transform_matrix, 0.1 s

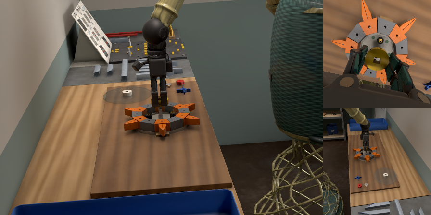R 589 119 109, 1 1 -100, 10 -99 -1, 58. Camera 440 1735 704, 8 -93 -36, -100 -6 -6
matrix: 0.994 0.105 0.010 0.589 0.104 -0.995 0.007 0.119 0.011 -0.006 -1.000 0.109; gripper: 0.058

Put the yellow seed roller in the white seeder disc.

matrix: 0.994 0.105 0.014 0.587 0.104 -0.995 0.008 0.120 0.015 -0.006 -1.000 0.100; gripper: 0.048
